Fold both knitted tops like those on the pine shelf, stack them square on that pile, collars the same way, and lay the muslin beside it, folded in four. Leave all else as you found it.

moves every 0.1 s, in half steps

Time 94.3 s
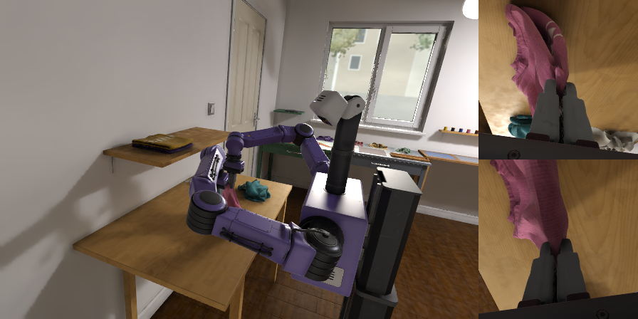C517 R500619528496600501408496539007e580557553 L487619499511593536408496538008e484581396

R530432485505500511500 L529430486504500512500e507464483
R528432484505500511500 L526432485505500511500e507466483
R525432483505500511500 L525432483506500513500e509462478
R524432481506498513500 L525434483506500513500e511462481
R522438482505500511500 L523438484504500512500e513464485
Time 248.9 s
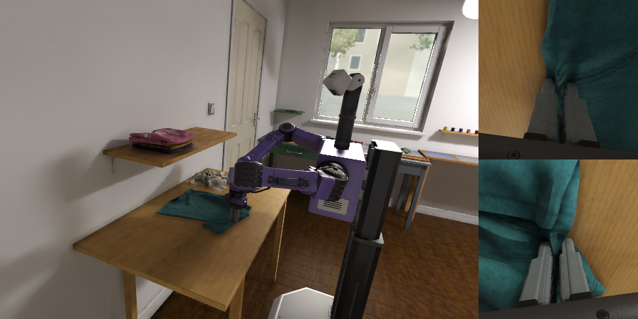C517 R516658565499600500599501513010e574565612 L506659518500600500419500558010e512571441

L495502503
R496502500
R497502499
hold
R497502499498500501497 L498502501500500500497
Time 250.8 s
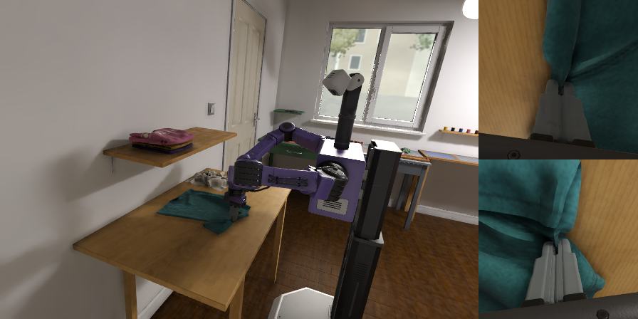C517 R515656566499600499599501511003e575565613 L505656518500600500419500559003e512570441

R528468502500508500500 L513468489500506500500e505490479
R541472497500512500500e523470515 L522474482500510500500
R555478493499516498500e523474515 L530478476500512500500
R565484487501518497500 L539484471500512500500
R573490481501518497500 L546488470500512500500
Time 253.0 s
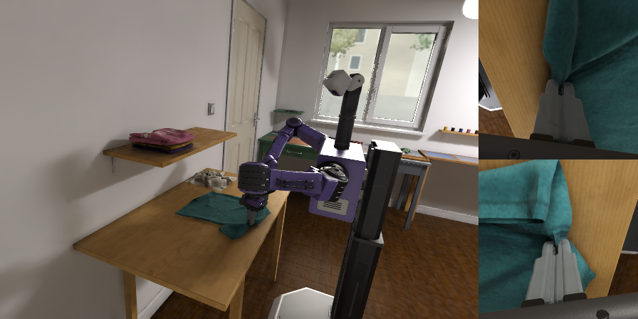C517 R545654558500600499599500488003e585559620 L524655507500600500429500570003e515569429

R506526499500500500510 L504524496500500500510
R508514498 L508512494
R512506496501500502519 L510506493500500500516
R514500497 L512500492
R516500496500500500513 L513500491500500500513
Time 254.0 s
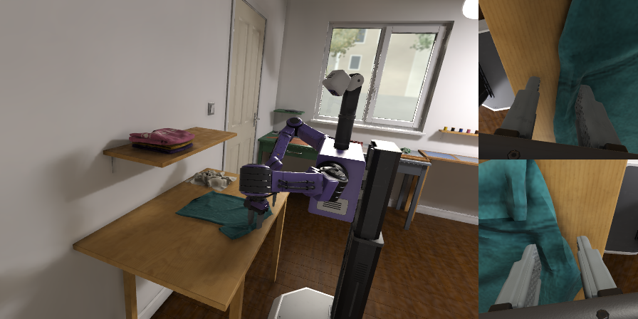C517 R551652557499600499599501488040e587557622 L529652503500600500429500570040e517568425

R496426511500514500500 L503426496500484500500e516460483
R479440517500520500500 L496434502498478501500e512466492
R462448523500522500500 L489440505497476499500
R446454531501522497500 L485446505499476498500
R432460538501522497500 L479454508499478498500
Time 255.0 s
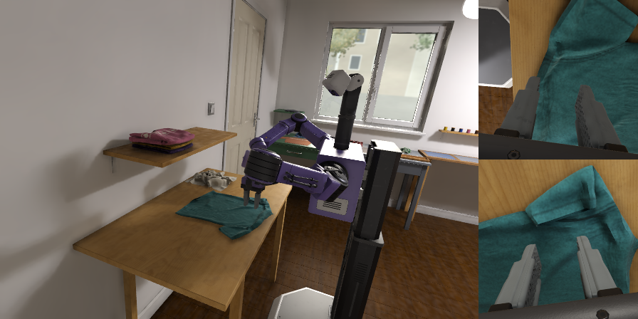C517 R530634569500600499592500462040e590551622 L523631505500600500412500547040e520557423

hold
hold
R507532479500492500503
R513564460500484500505
R517582453500478500500
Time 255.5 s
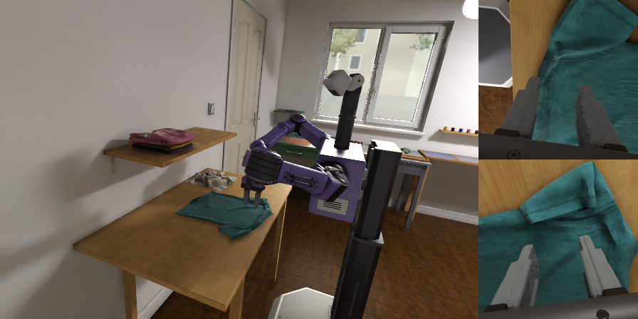C517 R531639566500600500594500465045e588553621 L523631505500600500411500546040e520557424

R513578464500480500500
R509570482500486500500
R506564495
R503552505
R503540510
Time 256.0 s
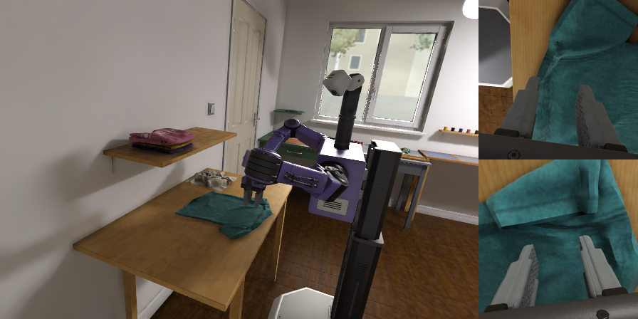C517 R533655562500600500597500475045e582561618 L523631505500600500411500546040e520557424

R505524515
R507510523
R510504538
R512500550
R514500560 L500500500
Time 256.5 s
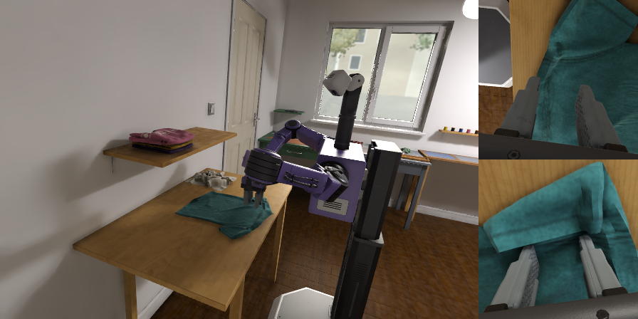C517 R535658568500600500597500475045e585562622 L523631505500600500411500546040e520557424

R516500568
R517500574
R518502576500500500500
R516500577
R517500574
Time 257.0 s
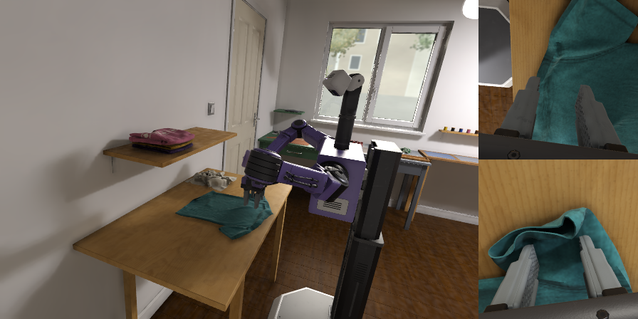C517 R538658583499600499597501475045e597562630 L523631505500600500411500546040e520557424

R515498571
R513494565502500499495
R500464554
R483432538501500502497
R466428517503502505500e508466494
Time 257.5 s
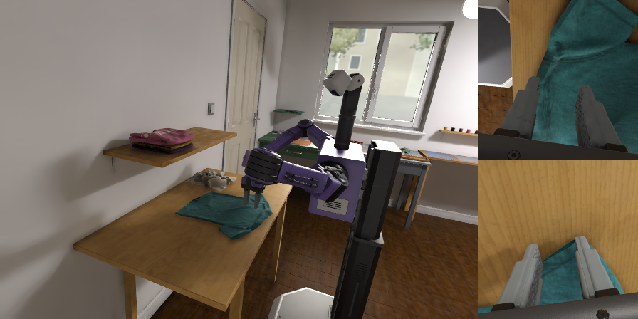C517 R540652599499600499597501475037e607560634 L523631505500600500411500546040e520557424

R455446500505506511496
R441464480507508514500
R431474465506508517497
R421482445506506517500
R420488433506506517500
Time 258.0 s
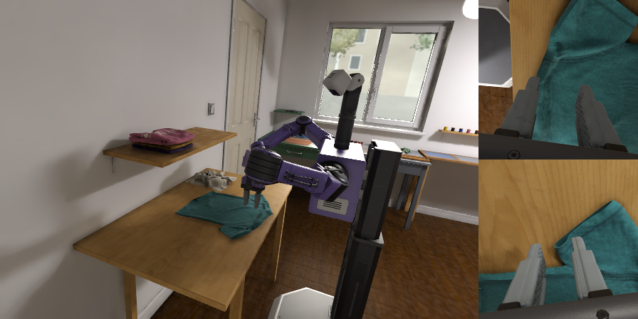C517 R526643594489599504595512470030e600555629 L523631505500600500411500546040e520556424

R442492446504504512500
hold
hold
R500500500499500503500
R500500500
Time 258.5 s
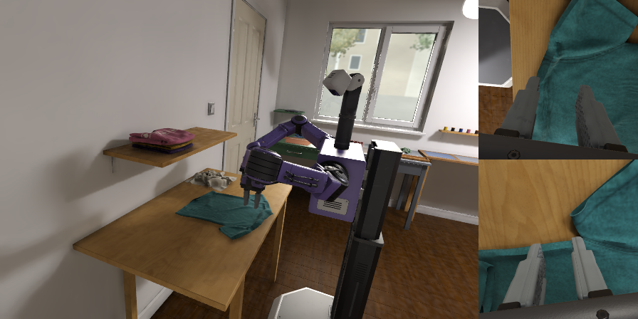C517 R519642588484598506593518469030e593555625 L523631505500600500411500546040e520556424

hold
B501500501
B510500506
B524500515
R496504500 B537500519
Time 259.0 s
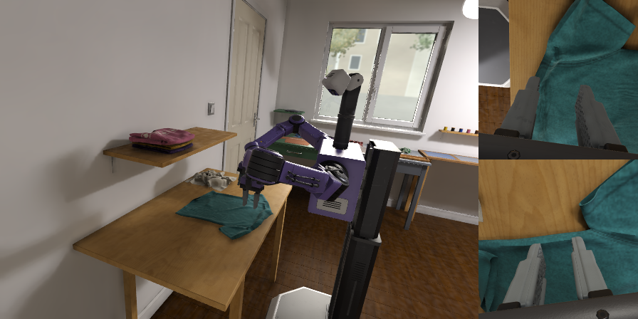C517 R513641585482598506594519472030e585555626 L520631503499600500410499543040e519556422

B541500516
B534500513
B518499505
hold
hold
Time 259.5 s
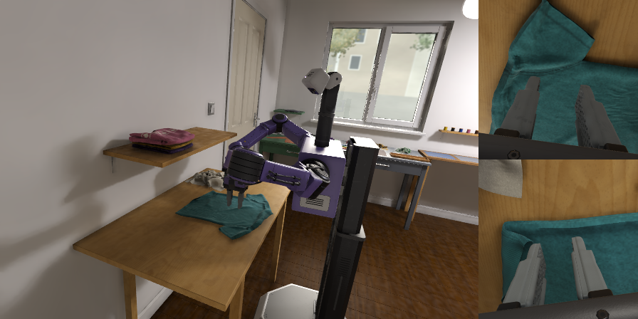C517 R495643586483598505595517475030e567555629 L505632504501600500408500539040e510556422

hold
R496502500
hold
hold
hold
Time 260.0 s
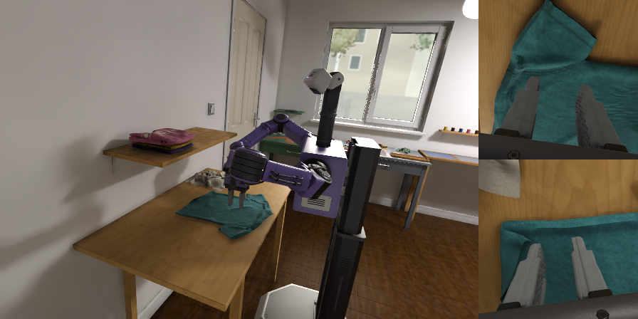C517 R496643585483598505595518476030e567555629 L506631504500600500408500539040e510556422

hold
hold
hold
R472510494502510504503 B500500500
R449520487502522508506
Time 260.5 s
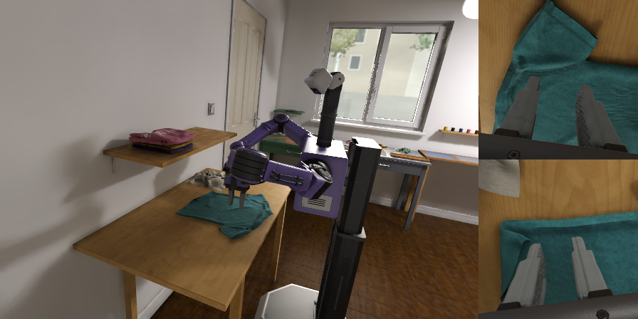C517 R495643585482598505595519475030e566555628 L506631503500600500408500539040e510556422

R434528484504528512500
R437530487504530512504
R450530489504530512500
R463530494504528512500
R476534496504520509500
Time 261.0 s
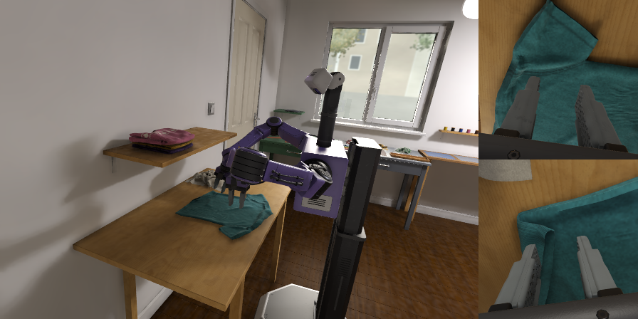C517 R482650582476596513585527454040e556560620 L506631503500600500408500539040e510556422

R485536501
R489534501501502502500
R490528503
R487518506
R483508511
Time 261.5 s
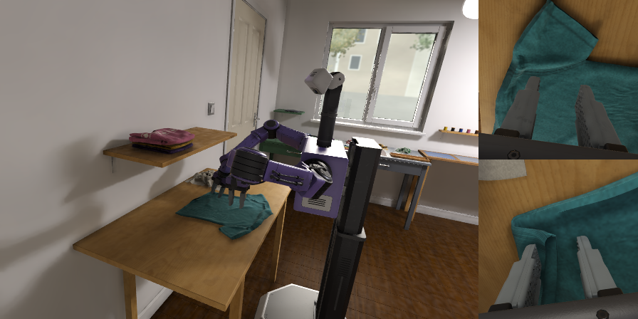C517 R479656582475596515582529451040e553564618 L506631503500600500408500539040e510556422

R472502516
R464502522
R456504529
R453504535
R449504537
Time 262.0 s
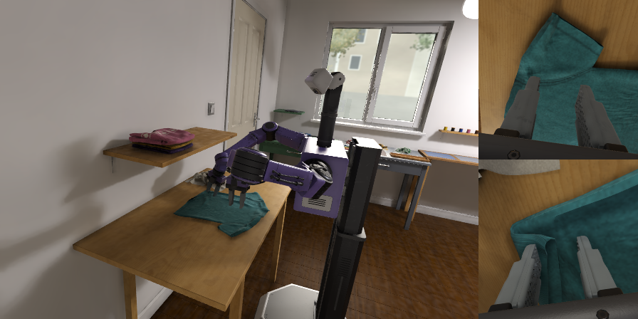C517 R472657587475596515583529451040e551567616 L506631503500600500408500539040e510556422

R445504538
R445504538
R445504538
R450504538
R453502535
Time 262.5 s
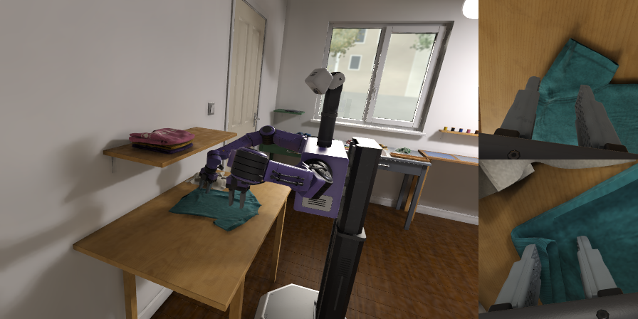C517 R460657595476596514583528451040e547572611 L506631503500600500408500539040e510556422

R458502532
R462500528502498504500
R477490521504492509500
R488478513507486514500
R496468506510480520500
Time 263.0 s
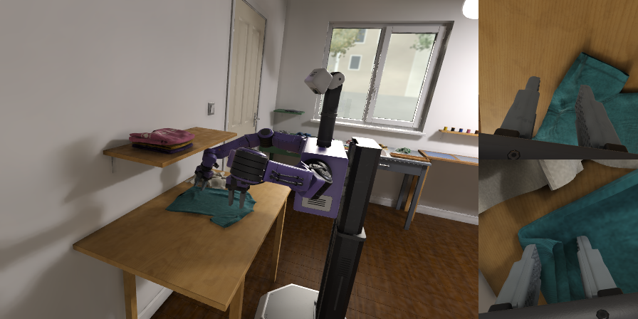C517 R453655601471595515583533456040e546574610 L506631503500600500408500539040e510556422

R501466502510478520500
R503472501512474514500
R504480500514472506500
R507486501516470501500
R509488500515468499500
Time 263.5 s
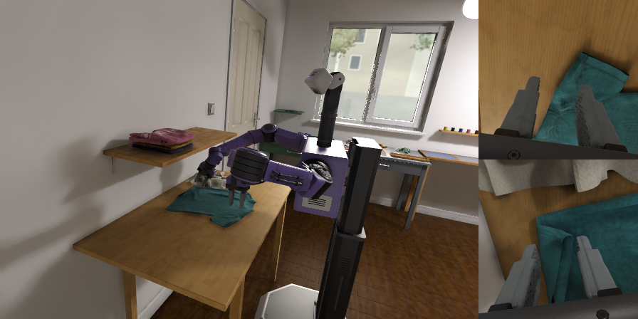C517 R453649602459590517587544477040e550569616 L506631503500600500408500539040e510556422

R513488500515468499500
R515488499515470499500
R520492495517470498500
R520492495517470498500
R524494495515468499500
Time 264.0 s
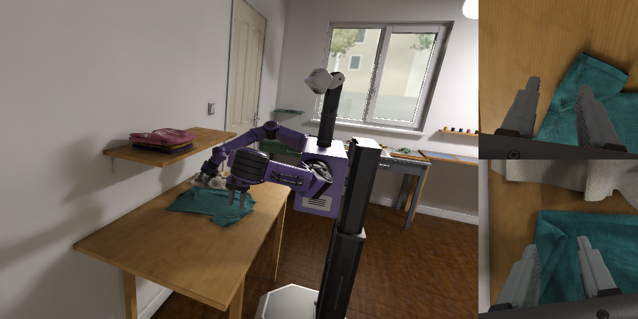C517 R457647601456588518590544505040e553565618 L506631503500600500408500539040e510556422

R526492494516468501500
R530494494516470501500
R530496492515470499500e519474511
R531498491515470499500
R531498491515470499500
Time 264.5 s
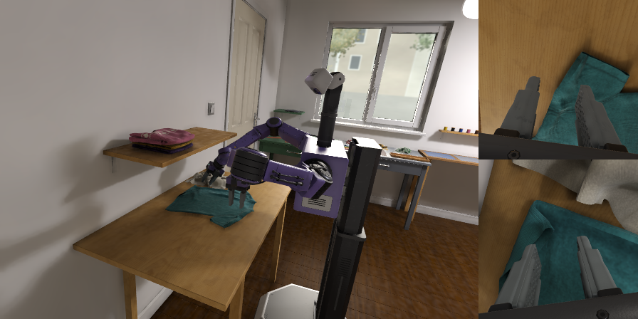C517 R463646599451585517585542532040e557560622 L506631503500600500408500539040e510556422

R524500495511480499500
hold
hold
hold
R540492491494508492493 L505510520500496500491
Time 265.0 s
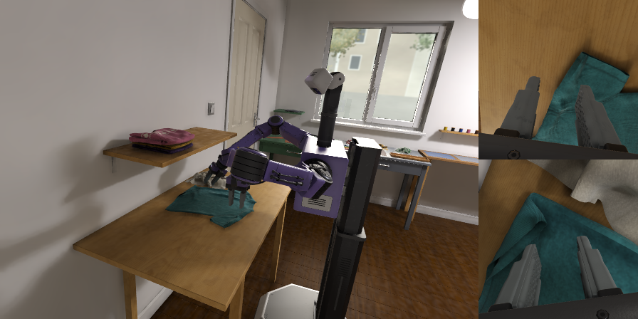C517 R466646599450585517582540542040e559558623 L506631503500600500408500539040e510556422

R581486482488514486487 L511518539500492500482
R610484479483520479500 L515526553500490500500
R614490481482522478493 L514526555500490500490
R609496481482522478500 L512530555500490500500e475504562
R607500482484522477497 L511532553502490499500e477510561
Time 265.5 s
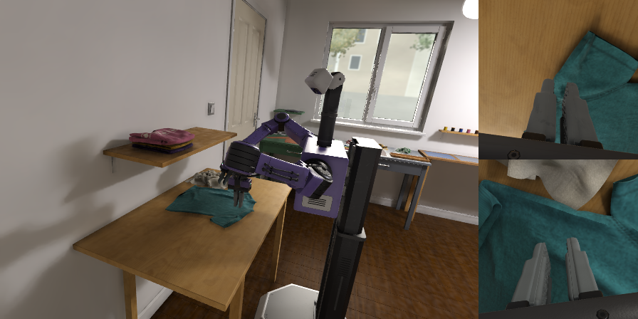C517 R488643595464592513591532525020e569553629 L509637514500600499405500532012e505555435

R611506485485522474500 L514534555503490501500e479512562
R614510487485524470500 L515534557503492501500e482512567
R615518489485522470500 L517536561501492502500e484514571
R612526491486522467495 L514538560500492500500
R593534494486522467500 L511542548500490500500
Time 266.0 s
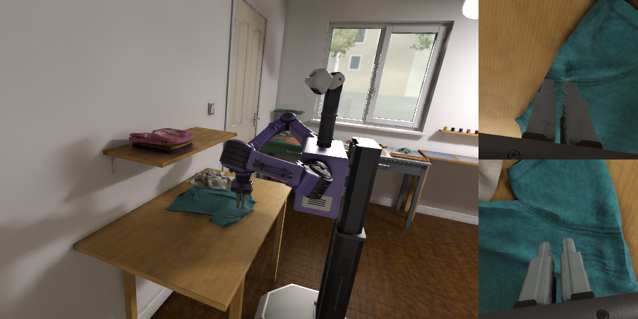C517 R513646592485599506599514506012e579553635 L512645527500600499403500526012e501558451

R570538496487522469500 L506544535502490499500
R539544498491516478500 L504550518
R517548498 L502552508e492530515
R504548498 L500548500e493530508
R500542500 L499540498e495526507
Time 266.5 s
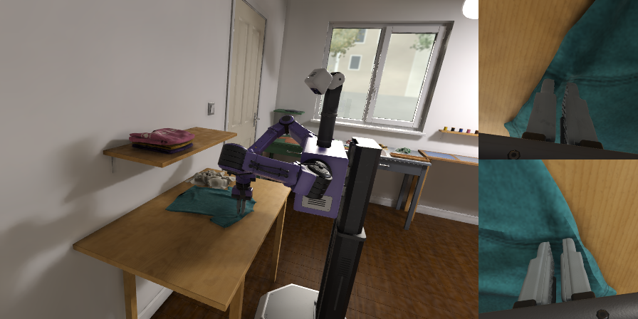C517 R522656591501600500600499495012e578558636 L513656532501600500402501522012e499564458

R500526500 L500524500e496516502
L502510499
R503504496500502500500 L503506496500504500500
R505504493500506500500 L503506492500506500500
R513504485500508500500 L508504485500508500500
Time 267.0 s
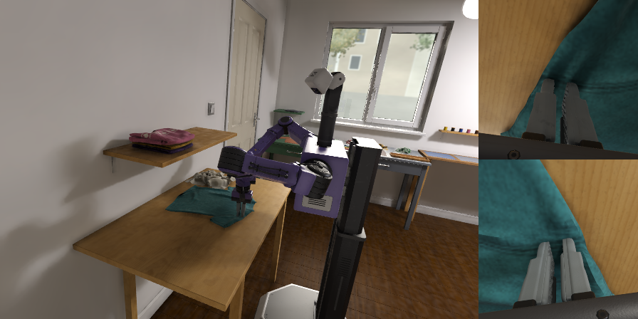C517 R522659591500600500600500495012e577559636 L513659532500600500403500523012e499566458

R519504475500508500500 L510504475500508500500
R527504464499508498500 L514504466500510500500
R533504454499508498500 L517506458499510498500
R538504447499510498500 L520506450497510499500
R544504440500510500500 L522504442497508499500e504500453
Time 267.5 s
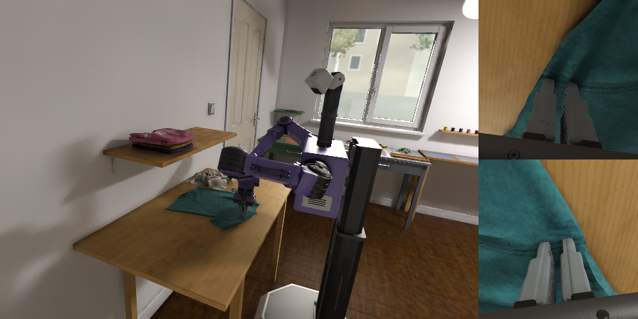C517 R528659583500600500599500487012e575559635 L517659524500600501405500530012e499564452

R551504432500510500500 L527504433497508499500e506502445
R556504425500508500500 L530506427499508498500
R564504417499508498500 L531506420500508500500
R564504417499508498500 L531506420499508498500
R546504439 L524504441497506499500
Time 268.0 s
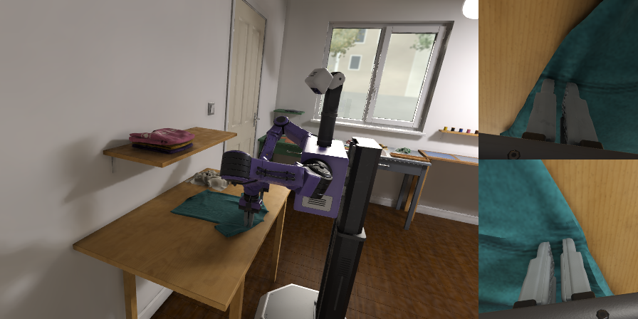C517 R540659566500600501598500480012e568559631 L523659509500600501407499536012e502564437

R522504469
hold
hold
hold
R492472502500500500518
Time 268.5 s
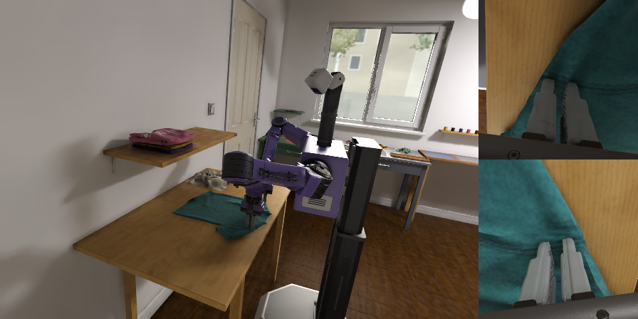C517 R543659562500600500598500479012e566559629 L524659505500600500407500537012e503563434

R482444504500500500519e522468504
R468442507501504502500e521466503
R462468510503510505500e508480498
R456490511504512507500e497492495
R451496513502512508500
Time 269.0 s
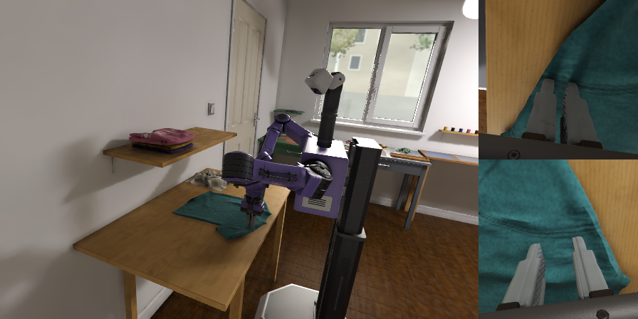C517 R536650564498600502597503475031e569555629 L524659505500600500407500537012e503563434

R445496514502512508500
R439496517503512510504
R434498520504512509500
R428500522504512509500
R423500525504514509500
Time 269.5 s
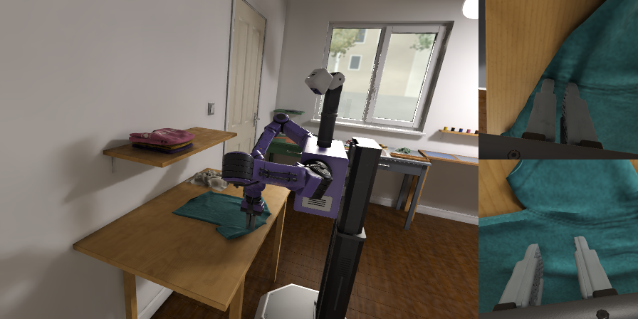C517 R522650568491600504593510466035e566555628 L524659505500600500407500537012e503564434

R419498527503514510500
R413498528503512510500
R407498529503512510504
R400500532504512509500
R394500535504512509504
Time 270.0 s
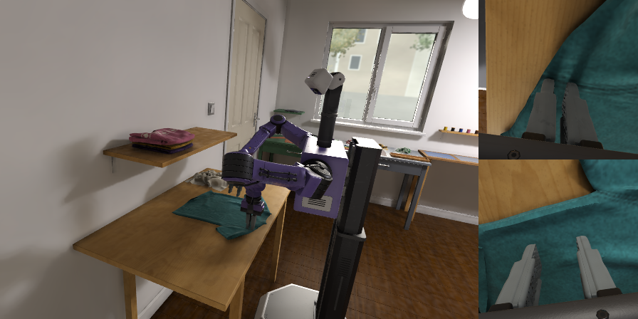C517 R502649574485599508589517457039e561557624 L524659505500600500407500537012e503564434

R387500538503512510500
R391500537502512508500
R423500525501508506500
R463498512
R492498502
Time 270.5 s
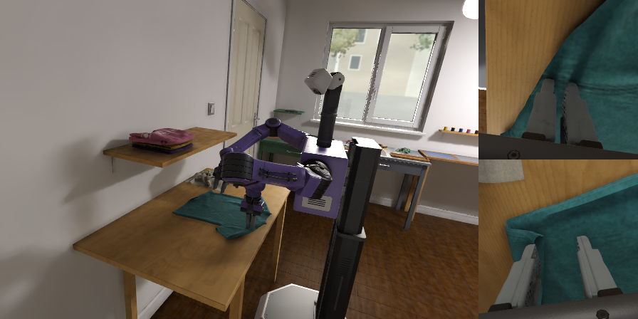C517 R482650581482598511584521451040e555561619 L524659505500600500407500537012e503563434

R500498500501500502500
hold
R496502502500502500505
R479512508499504498500
R463522516498508496505
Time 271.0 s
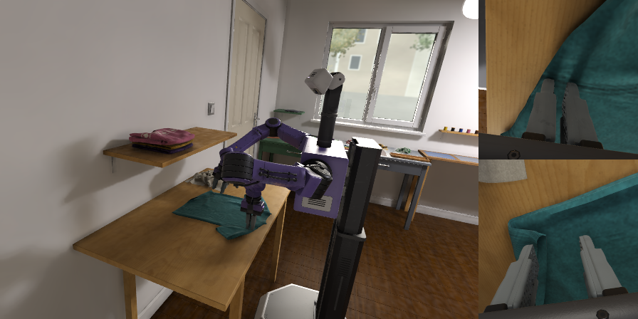C517 R481650582481598511584522450045e554561619 L524659505500600500407500537012e503564434

R458528519498510496500
R463528516498510496500
R477526512
R484524508
R487516509
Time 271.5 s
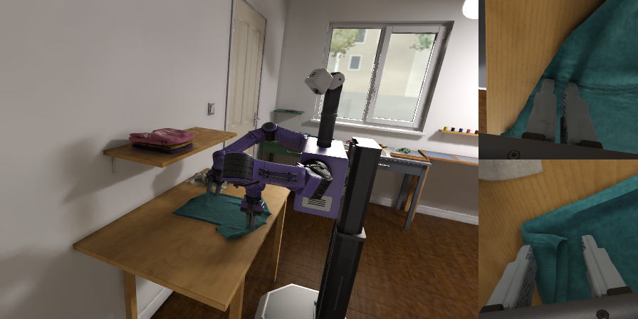C517 R474655585485598511581519445050e550567615 L524659505500600500407500537012e503564434

R485508510
R480500514501500502500
R477500516
R473498518
R471500519501500502495
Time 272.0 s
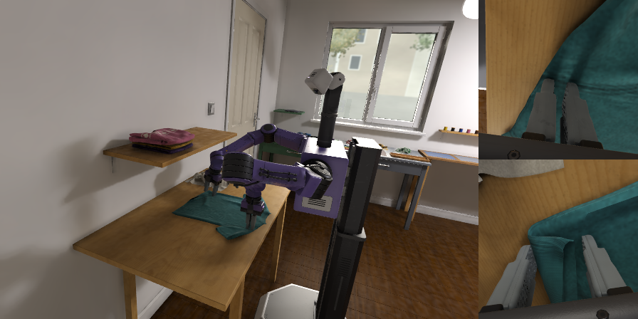C517 R469657588484598511581519445050e548569613 L524659505500600500407500537012e503564434

R470498521503500505500
R469498522504500507495
R465498524504500507500
R463498525505500506497
R463498525506500508500
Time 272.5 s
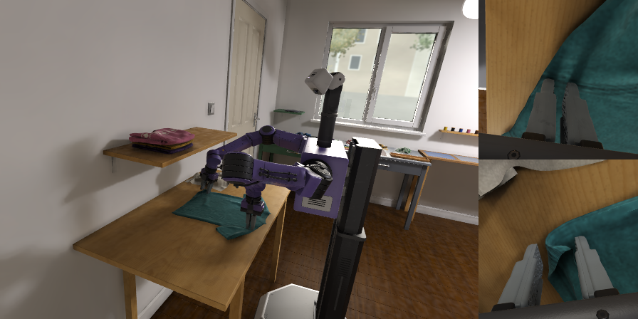C517 R462656594480597514580524445037e547572611 L524659505500600500407500537012e503564434

R462498526506500508497
R461500529504500509500
R461500529504500509496
R467500523506500508500
R474496520506498508503
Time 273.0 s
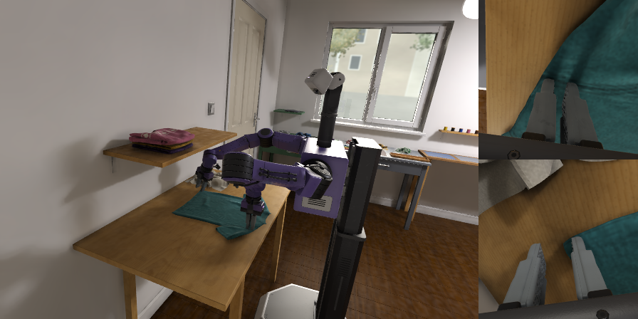C517 R454656600474595518578531446030e544575608 L524659505500600500407500537012e503564434

R480488514505490511500
R486480512505482515503
R491472509505476515500
R496470506507472514500
R499476503512468510500
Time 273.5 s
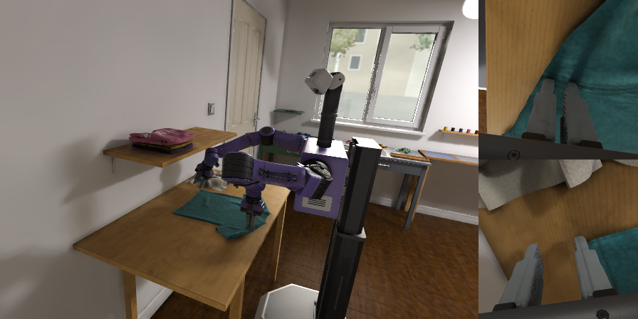C517 R450652602463591518581541459035e547572612 L524659505500600500407500537012e503564434

R503482501514466506500e510476515
R507488496516466501500
R511488495518466500500
R516490492520464499500
R521490492520464499500
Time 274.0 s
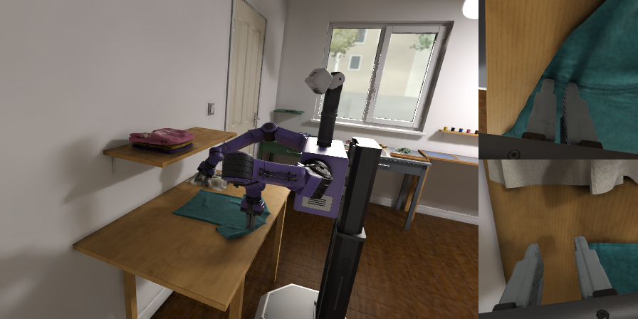C517 R452648602455588518588547489035e550567615 L524659505500600500407500537012e503563434

R526492489518464500500
R530494487518464500500
R536496487518464500500
R536498487517466498500
R524498490513478498500
